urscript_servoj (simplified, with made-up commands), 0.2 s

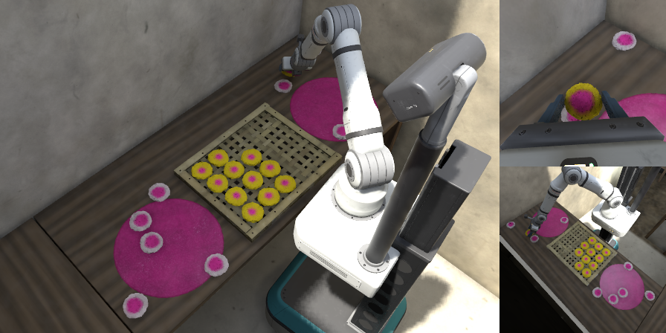R joints 38 49 101 11 -8 -3, 601 -423 78, 48 -40 -78, -71 -70 -7, 72. Torso joints 544. Base. Camera -155 822 1360, 36 -47 -80, -79 -62 1
servoj([0.6550, 0.8472, 1.7552, 0.1985, -0.1376, -0.0490])
rq_move(89)
set_torso([0.544])
set_base([0.000, 0.000, 0.0000])

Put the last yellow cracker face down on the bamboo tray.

servoj([0.6184, 0.7597, 1.7884, 0.2129, 0.0774, 0.0053])
rq_move(94)
